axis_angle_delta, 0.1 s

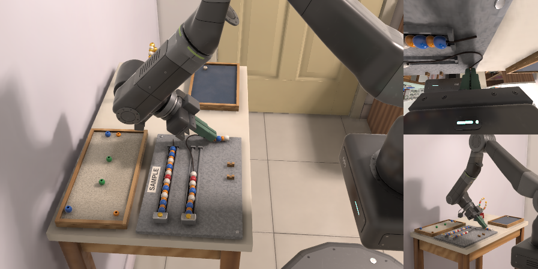R 475 -130 22, -71 -12 -70, 16 -99 0, 1. Base. Camera 443 575 637, 6 -75 -66, -100 -7 0

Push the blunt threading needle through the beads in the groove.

position: -0.1 0.0 -0.2; rotation: 0.07 -0.73 -0.68 0.8; gripper: 0.9
